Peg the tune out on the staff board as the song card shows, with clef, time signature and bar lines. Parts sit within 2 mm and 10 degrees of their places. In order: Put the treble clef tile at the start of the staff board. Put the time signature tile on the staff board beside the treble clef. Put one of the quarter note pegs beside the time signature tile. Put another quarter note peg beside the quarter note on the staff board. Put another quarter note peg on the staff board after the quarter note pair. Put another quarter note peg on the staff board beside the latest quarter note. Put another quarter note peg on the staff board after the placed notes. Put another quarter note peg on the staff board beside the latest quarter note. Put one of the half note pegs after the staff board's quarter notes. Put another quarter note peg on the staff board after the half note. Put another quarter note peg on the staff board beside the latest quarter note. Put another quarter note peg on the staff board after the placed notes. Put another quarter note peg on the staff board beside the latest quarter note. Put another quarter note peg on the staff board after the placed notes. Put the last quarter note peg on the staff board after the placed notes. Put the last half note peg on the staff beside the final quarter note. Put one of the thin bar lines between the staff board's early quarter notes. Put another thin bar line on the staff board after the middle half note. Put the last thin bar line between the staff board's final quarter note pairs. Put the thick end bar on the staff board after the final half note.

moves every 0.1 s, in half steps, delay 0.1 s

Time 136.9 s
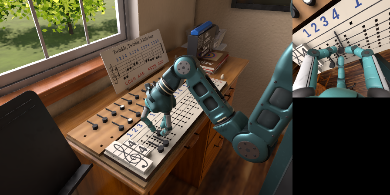C533 R508618386498600500600502493027t500478651i518511651m481511651e566598348

R445470513500510498500t500498501i502501501m498501501
R426482520500512498500
R413494523500512498500t500499500
R409500523500512500500
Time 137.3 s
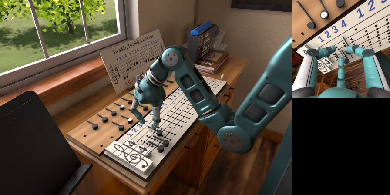C533 R498612388499600500599501486033t500475653i521512652m479512652e557595354

R410502521500510500500
R420510519500510500500
R434518517500512500500
R455524511500512502500
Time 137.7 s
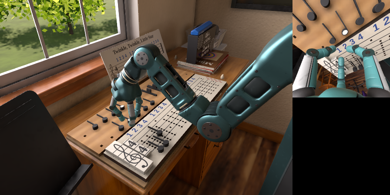C533 R478613393501600499597499477033t500475652i521512652m479512652e542589360

R475526506502508502500
R490522504
R498516500500502500500
R502508500
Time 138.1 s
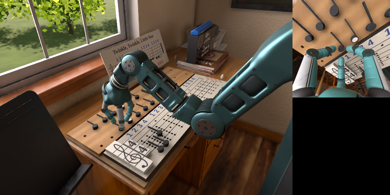C533 R473618394500600500596500472033t500475652i521512652m479512652e541589359

R502506500
hold
hold
hold
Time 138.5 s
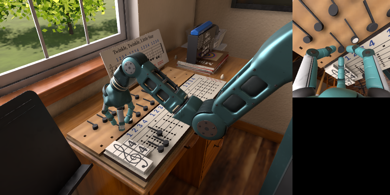C533 R474619394500600500596500472033t500475652i521512652m479512652e542589359

R498514500t500505500i496498500m505497500
R498526500t500511500i491495500m509495500
R500522500t500503499i496498499m504498498
R500508500t500501500i499500500m501499500
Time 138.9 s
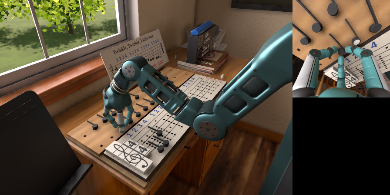C533 R473622394500600499596499472020t500482652i516509652m484509653e542590359

Rt500503500i497498500m503498500
Rt500505499i495497499m505497499
Rt500508497i490494495m510494495
R500498500t500511494i486492491m514492491
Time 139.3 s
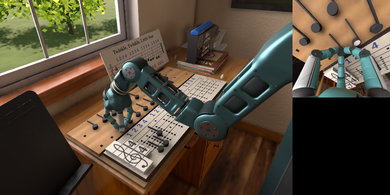C533 R473622394500600500596500472017t500483652i514508652m486508652e543590359

R500486500t500510495m513492492
R500472500i487493493
R506464501
R516462499500500502500
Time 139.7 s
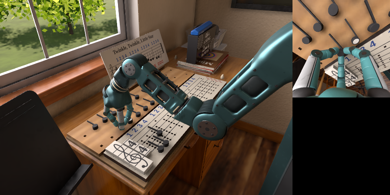C533 R473619394500600500596500472015t500484651i513508651m487508651e542589359

R540464497
R562470496
R584482494
R598492492
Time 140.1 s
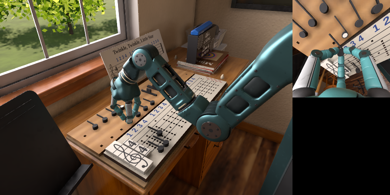C533 R483612394499600500596501472015t500484651i513508651m487508651e545591359

R606498491500498500500
R602502491
R592508493
R576516496
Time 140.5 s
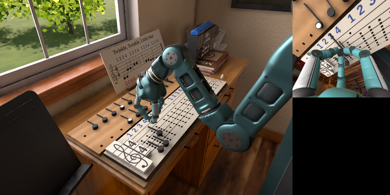C533 R503612392498600500596502473015t500484651i513508651m487508651e558596354

R550522498
R528526497500500500500
R510522498
R504516499
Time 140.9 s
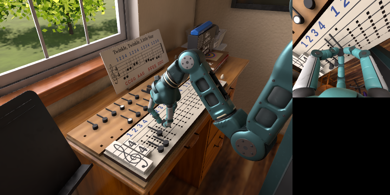C533 R513616391498600500596502473015t500484651i513508651m487508651e567598348

R500508500
R500504500
R498502500
hold
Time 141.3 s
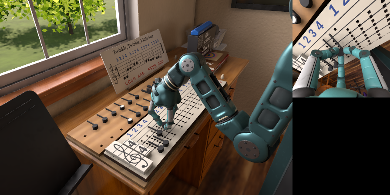C533 R513618391498600500596502473015t500484651i513508651m487508651e568598347

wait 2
R500502500500498500500
R500504500500494500500
R500508500
R500510500
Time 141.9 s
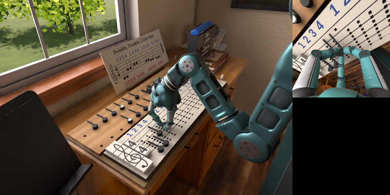C533 R513618391498600500597502475015t500484651i513508651m487508651e568598347

R500512500
R500512500
R500512500
R500510500
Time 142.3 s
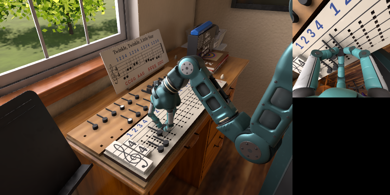C533 R513620391498600500597502475015t500484651i513508651m487508651e569598346

R500506500
R500504500
hold
hold
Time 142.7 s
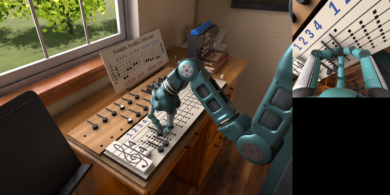C533 R513622391498600500597502475015t500484651i513508651m487508651e570598345

Rt500507497i492495496m508495496
R500502500t500502499i498499499m502499499
Rt500499500i501500500m499500500
Rt500499500i501501500m499501500
Rt500498500i502501500m499501500
R500498500t500498500i502501500m498501500
R500486500t500494500i505503500m494503500
R498472500i506503501m494504501
R492464501t500495501
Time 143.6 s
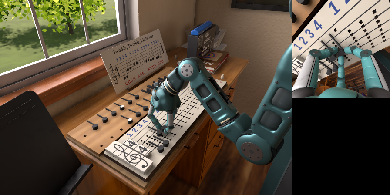C533 R513621391498600500597502475023t500480652i517510651m483510652e569598346

R482462501
R460464503
R436470505
R412482508
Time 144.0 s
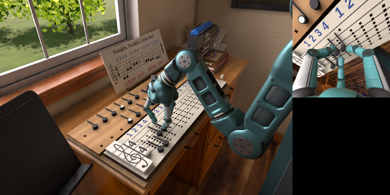C533 R507613392498600500597502475033t500475653i521512652m479512652e561596353

R396494509
R390500510500500498500
R390500508
R390498508
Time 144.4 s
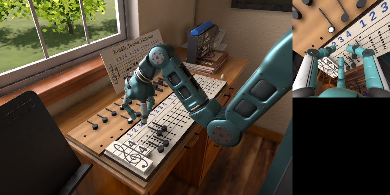C533 R486612394500600500597500475033t500475653i521512652m479512652e546591359

R390500510
R390500510
R392502510
R404510508
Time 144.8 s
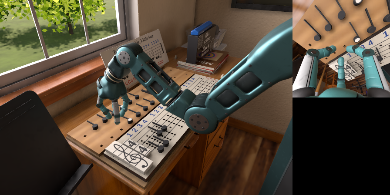C533 R467612395500600500597500475033t500475653i521512652m479512652e535585362

R420520507
R448526505
R470526505500500500500
R490522502
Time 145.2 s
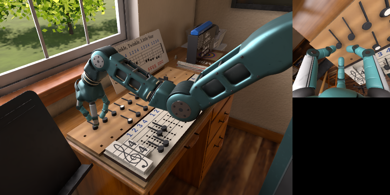C533 R450615397500600500597500475033t500475653i521512652m479512652e523576365

R496514501
R500510500
hold
hold
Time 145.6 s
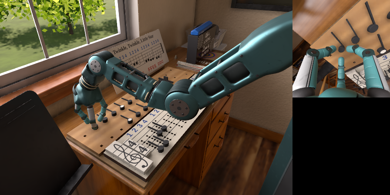C533 R449618397501600500597499475033t500475653i521512652m479512652e523576365

hold
R502516502t500504500i498499500m502499500
R502530502500502500500t500506500i493496500m507496500
R502526500t500506500i491495500m509495500
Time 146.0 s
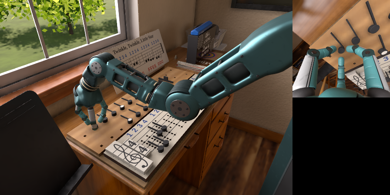C533 R449621397500600499597499475028t500479653i519511652m481511653e524577365

Rt500506500i496498500m504497500
Rt500502499
Rt500505498i495497497m505497497
Rt500509496i489494494m512493494
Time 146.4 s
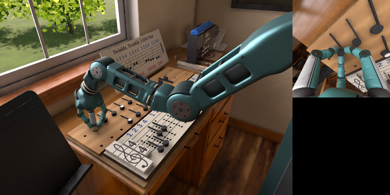C533 R449623397500600500597500474019t500482653i515509653m485509653e524577364

R500498500t500512495i485491492m515491491
R500486500
R500472500i487493493m514492492
R506464501
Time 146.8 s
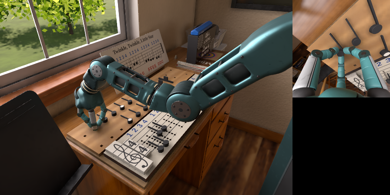C533 R449621397500600500597499474014t500484652i513507651m487508652e524577364

R516462501
R537466504500500502500
R560470506
R583480509500498500500
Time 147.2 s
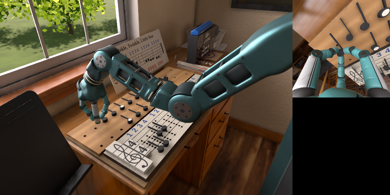C533 R454614398499600500597501474014t500484652i513507651m487508652e526578365

R595488509
R601498510
R601500510
R601500510
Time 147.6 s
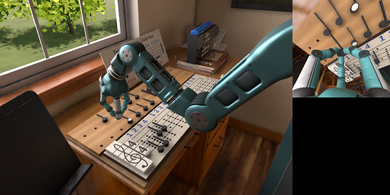C533 R473611399499600500597501475014t500484652i513507651m487508652e537586364

R601500510500500500500
R603502509
R603502509
R601500510
